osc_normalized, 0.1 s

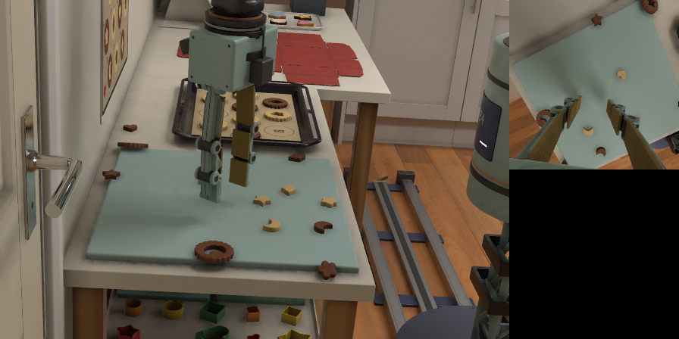R 670 416 867, 0 -2 -100, -56 -83 1, 67. Camera 685 1638 1399, -4 -92 -39, -100 2 7

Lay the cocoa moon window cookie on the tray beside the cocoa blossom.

[0.010, 0.154, 0.004, 0.006, 0.002, 0.095, 0.24]
